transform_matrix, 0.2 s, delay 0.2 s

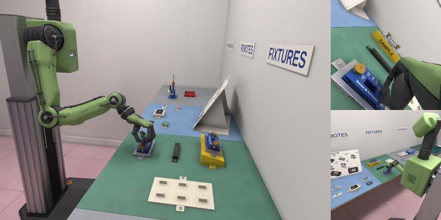R 541 -295 42, 13 -27 -95, 99 -2 14, 0, tips 18 38 106, 19 52 108, 7 43 71, -10 40 63. Base. Camera 646 -1129 475, -3 95 -31, 100 4 4
matrix: 0.058 0.990 0.128 0.541 0.961 -0.021 -0.274 -0.295 -0.269 0.139 -0.953 0.042; gripper: 0.000; thumb: 0.018 0.038 0.106; index: 0.019 0.052 0.108; middle: 0.007 0.043 0.071; ring: -0.010 0.040 0.063
base: 0.000 0.000 0.000

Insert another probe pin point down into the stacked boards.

matrix: 0.052 0.989 0.138 0.542 0.962 -0.013 -0.274 -0.295 -0.270 0.147 -0.952 0.034; thumb: 0.018 0.039 0.105; index: 0.019 0.051 0.107; ring: -0.010 0.040 0.064
